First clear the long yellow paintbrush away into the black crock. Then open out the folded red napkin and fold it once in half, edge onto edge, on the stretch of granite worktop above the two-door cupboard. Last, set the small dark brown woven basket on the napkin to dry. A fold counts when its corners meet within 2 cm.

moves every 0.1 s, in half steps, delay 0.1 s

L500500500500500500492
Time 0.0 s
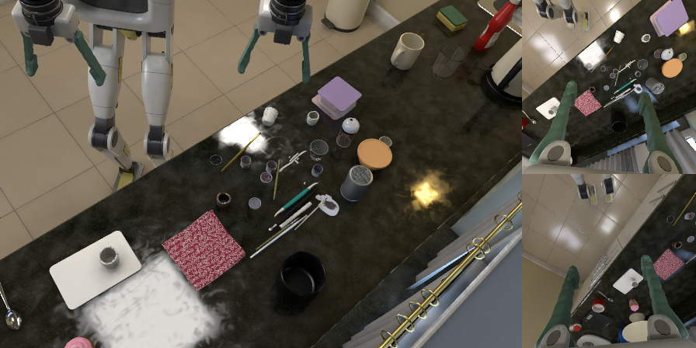C558 R420687413500600499600500491124e352592445 L527681421500600500600500491124e553591491

L499516502500504500500
L496540507500510500478
L494566511500518500500
L493584514500522500475
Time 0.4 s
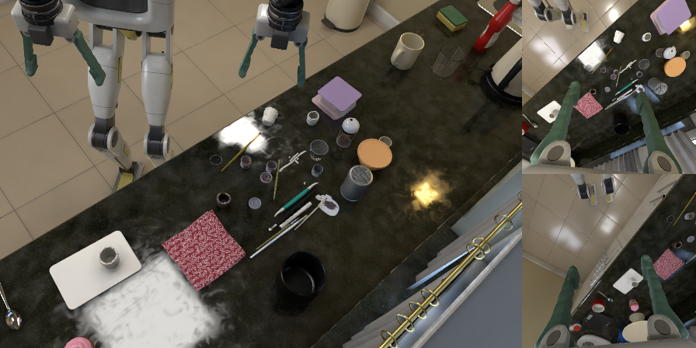C558 R420687413500600499600500491124e352592445 L527687422500600500599500486107e555593490

L490594515500524500500
L490598515500526500480
L490600515500526500500
L489600517499526502479
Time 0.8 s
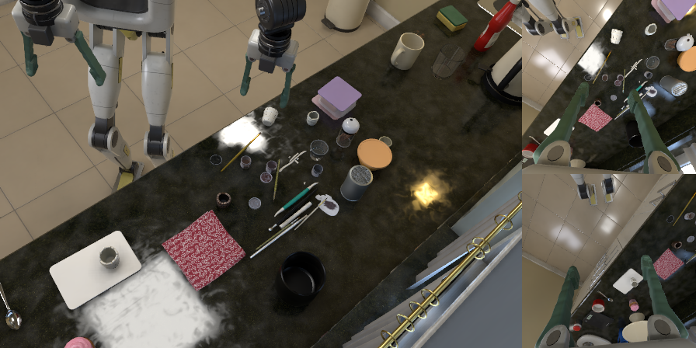C558 R420687413500600499600500491124e352592445 L525708425500600500595500468075e562601483

L489598517499526502500
L492598516500526500480
L490596515498526499500
L490594515497526501488
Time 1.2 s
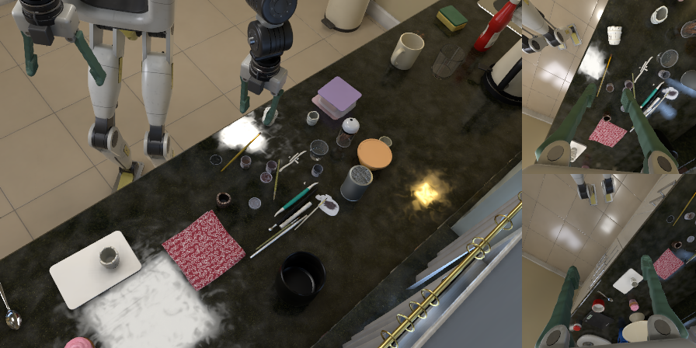C558 R420687413500600499600500491124e352592445 L523729428500600501587500450047e567611473

L491578513499522502500
L494556511500516500500
L497532505
L498516504500504500500
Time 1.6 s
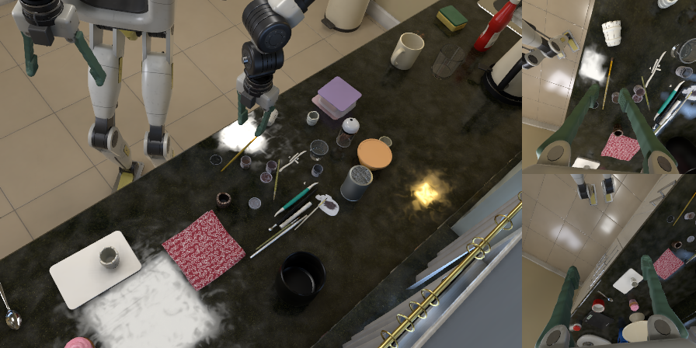C558 R420687413500600499600500491124e352592445 L521744431500600500579500438040e568620463

hold
hold
L500504500500500500495
L500522500
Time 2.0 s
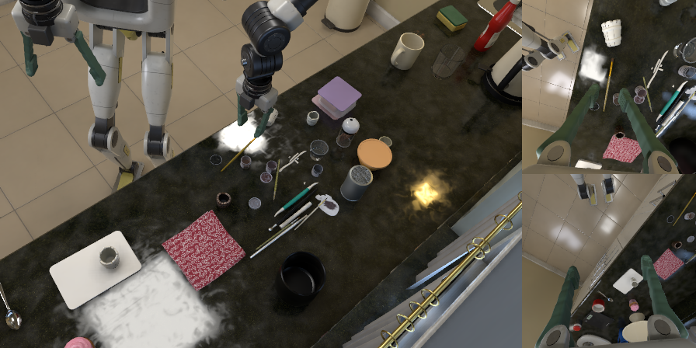C558 R420687413500600499600500491124e352592445 L521745431500600500578500437040e569621462

L498544499500500500488
L499566502
L499578502
L499570502
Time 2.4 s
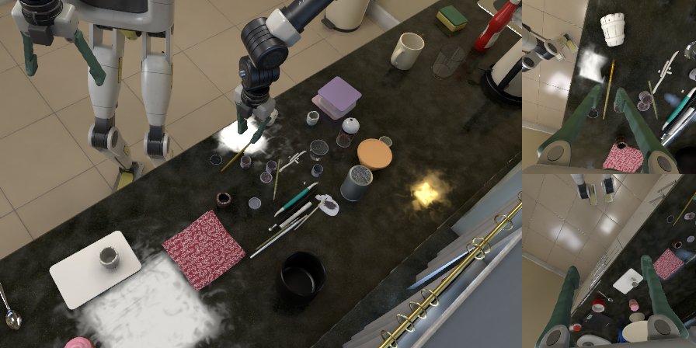C558 R420687413500600499600500491124e352592445 L520756431500600501578500437028e568626456

L500554500
L500536500
L500522500497500501500
hold
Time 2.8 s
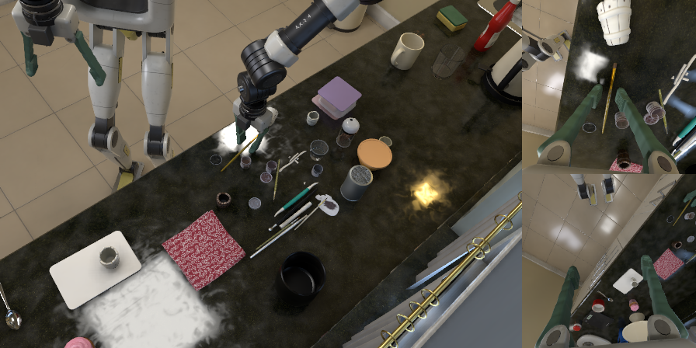C558 R420687413500600499600500491124e352592445 L520767431500600500578500437028e567634449

L500510500
hold
hold
L500510500500500500496
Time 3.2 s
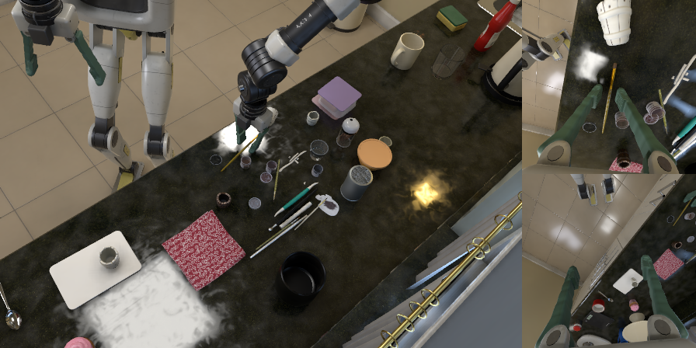C558 R420687413500600499600500491124e352592445 L520767431500600500578500437028e568635449

L500508500500500500490
L500508500500500500490
L500508500500500500490
L500508500500500500476
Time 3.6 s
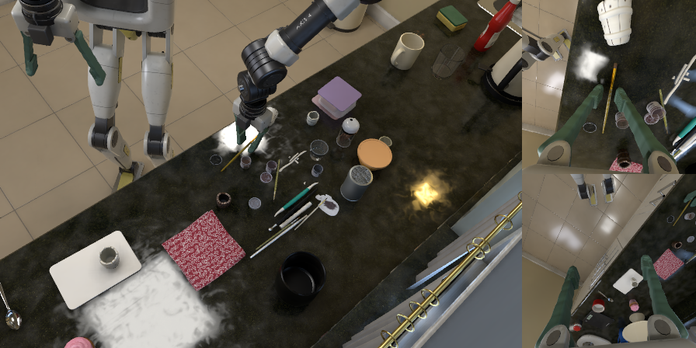C558 R420687413500600499600500491124e352592445 L520767431500600500578500437019e568635449

hold
hold
hold
hold
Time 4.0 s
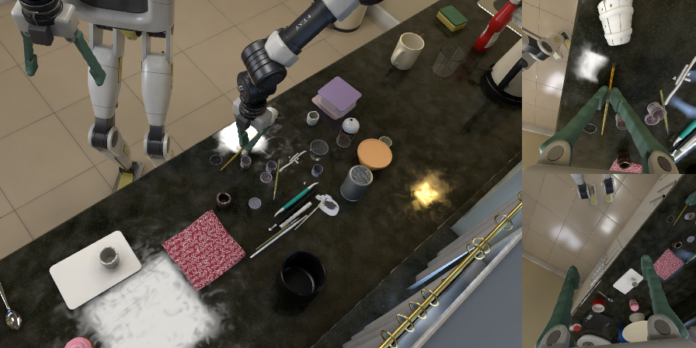C558 R420687413500600499600500491124e352592445 L520767432500600500578500437003e568635449

hold
hold
L503476499
L501444498
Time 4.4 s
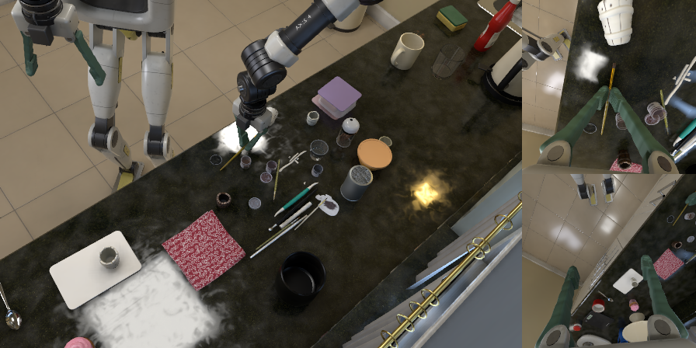C558 R420687413500600499600500491124e352592445 L520767432500600500578500437003e568635449

L501414494501502498500
L505400487500506496500
L512406468501514489500
L510446472501514489500
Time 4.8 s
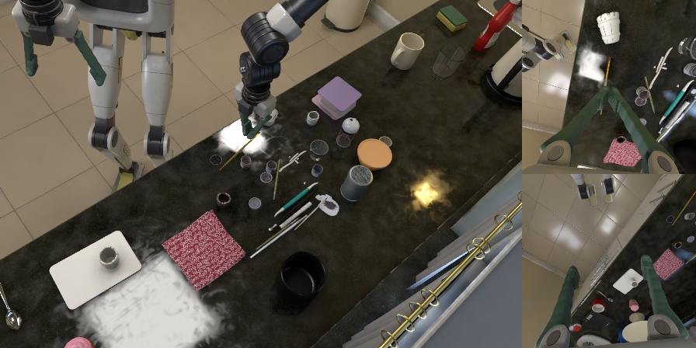C558 R420687413500600500600500491124e352592445 L521748429501600499576498435000e568624458

hold
L502500496
L503500499
hold
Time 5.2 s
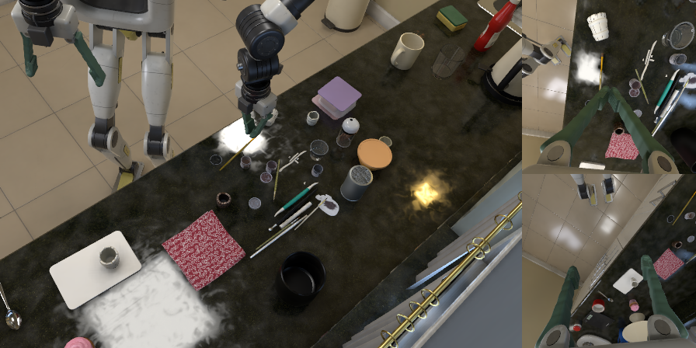C558 R420687413500600500600500491124e352592445 L522744426505600499572496431000e564618457

hold
hold
hold
hold
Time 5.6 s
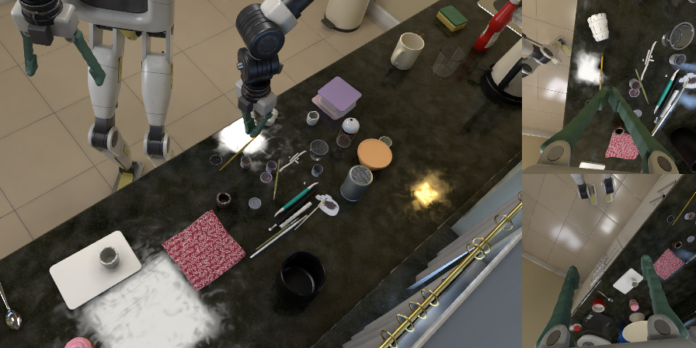C558 R420687413500600499600500491124e352592445 L522744426505600499572496431000e564618457

L492524507501496503511
L482548513501492507520
L479568514501492507500
L481578510499492506500
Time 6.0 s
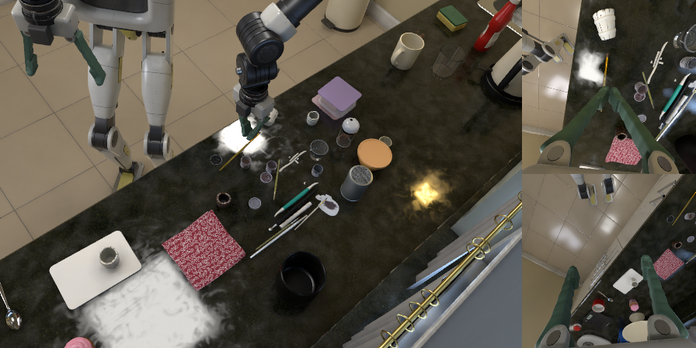C558 R420687413500600499600500491124e352592445 L520751428502600500575498434005e565621454

L490572506
L496558503
L499540502499500502500
L500526500499500502496
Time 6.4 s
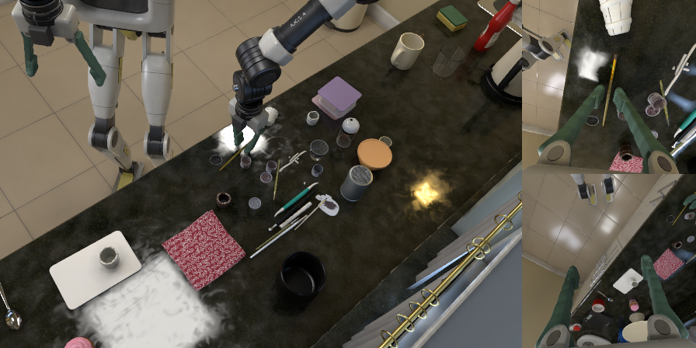C558 R420687413500600499600500491124e352592445 L518765429501600500577500436020e565632446

L500514500
L500510500500500500490
L501510498500500500491
L502508496500500500490
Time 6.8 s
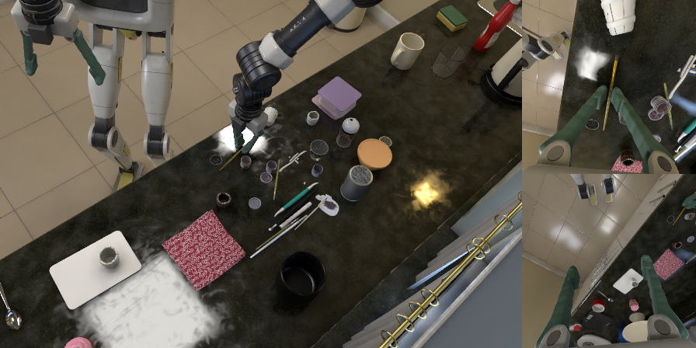C558 R420687413500600499600500491124e352592445 L518767429500600500577500436010e565634445

hold
hold
hold
hold
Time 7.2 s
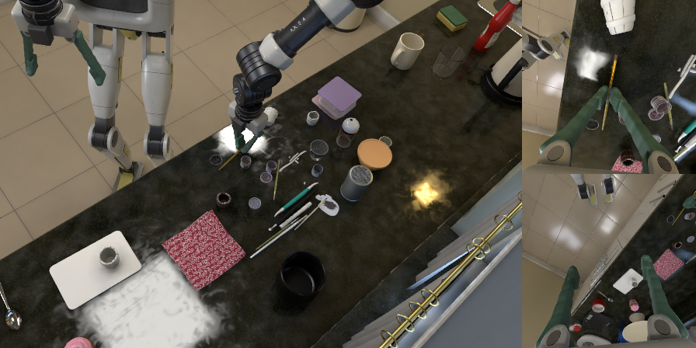C558 R420687413500600499600500491124e352592445 L517767429500600500577500436004e565634445

hold
L501500498
L501492498
L501478498
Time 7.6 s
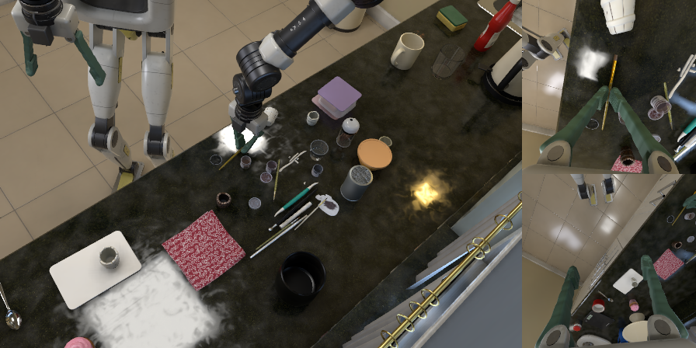C558 R420687413500600499600500491124e352592445 L518767429500600500577500436003e565634445

L500468500
L501462503
L501462503
L500476500
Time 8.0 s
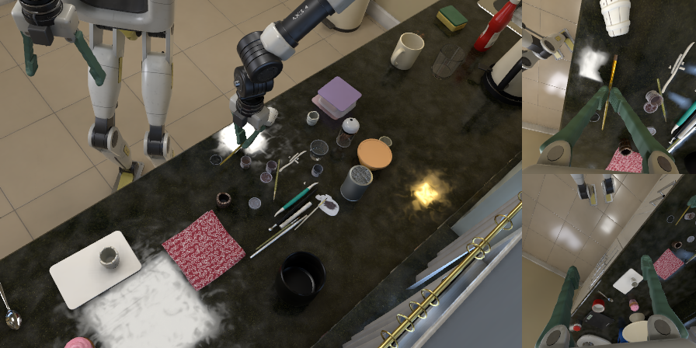C558 R420687413500600500600500491124e352592445 L518760429500600500577500436003e566630449

L500492500
hold
hold
L502472496500502500500
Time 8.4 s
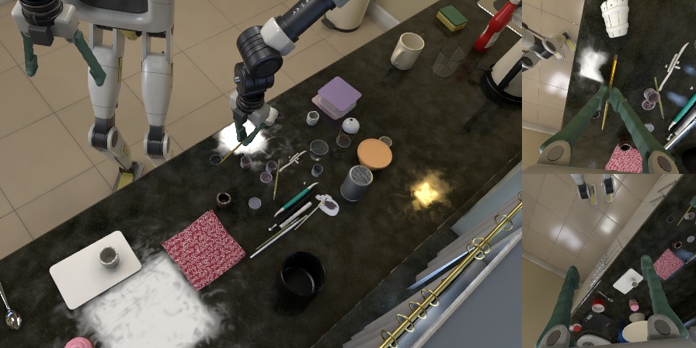C558 R420687413500600500600500491124e352592445 L518758429500600500577500436003e566628450

L503442490499504497500
L510424473500512491500
L518424453501520485500
L523436435499526481500
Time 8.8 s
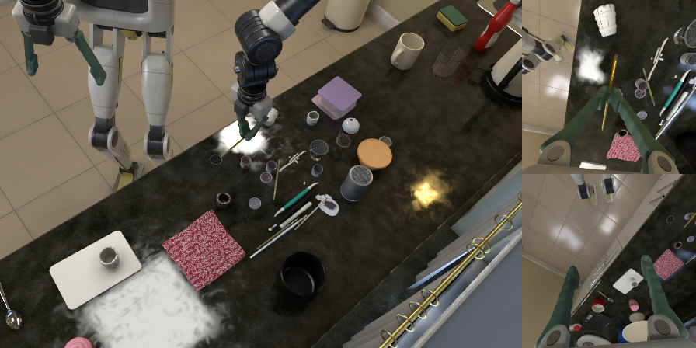C558 R420687413500600499600500491124e352592445 L519745425504600499572497431003e564620454

L527452428498530478500
L528460426498532478500e448464466
L528460426498532478500e466486471
L528460426498532478500e481504472
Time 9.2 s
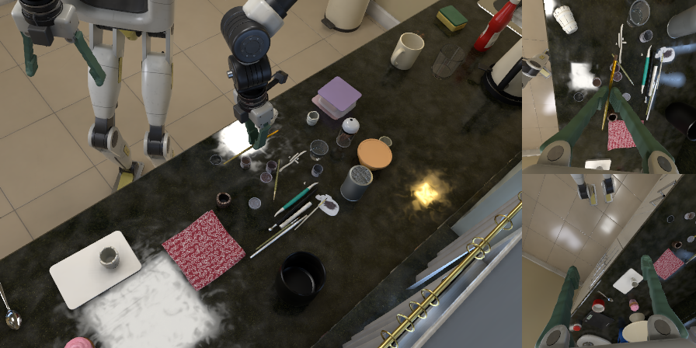C558 R420687413500600499600500491124e352592445 L525735410518598496554486417003e553609449

L529460427498532478500e477500474
L528460426496532478500e466486475
L528462426496532478500e468494474
L525464427496532478500e476502476
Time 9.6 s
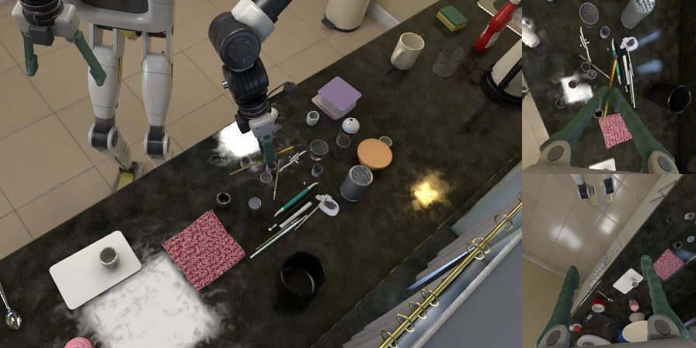C558 R420687413500600499600500491124e352592445 L531726394532594488530478407003e548608444

L527468431496532478500e475500478
L527472431496532478500
L525474432496532478500
L524480433498532478500e488512480
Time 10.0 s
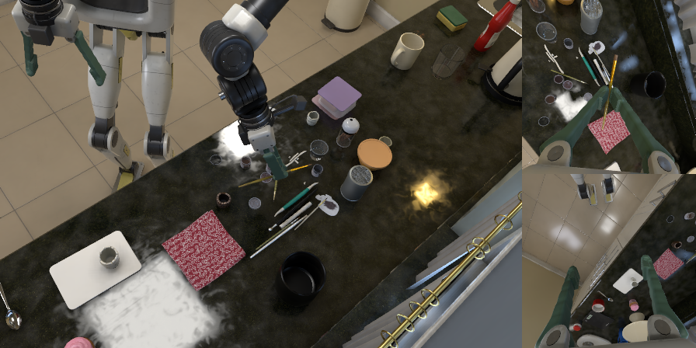C558 R420687413500600499600500491124e352592445 L537719379543588478503474403003e543608439

L522482433498532478500e499520481
L525488436496532478500e496516482
L522490437496532478500e492510485
L521494439496532478500e507522488
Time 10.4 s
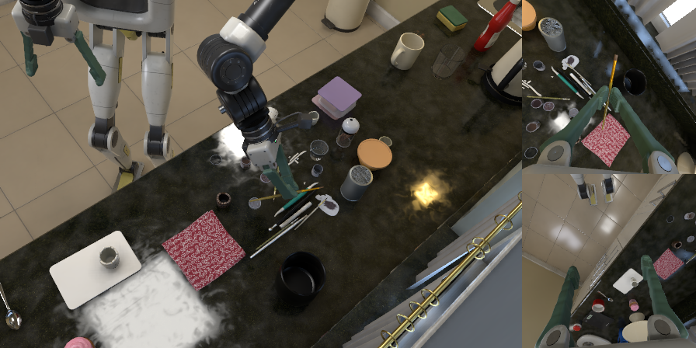C558 R420687413500600499600500491124e352592445 L542716365550580466476475406003e540610435

L521494439498532478500e515528490
L521494439497532480500e517528493
L519496438495532479500e523534494
L521498439496532478500e530538498
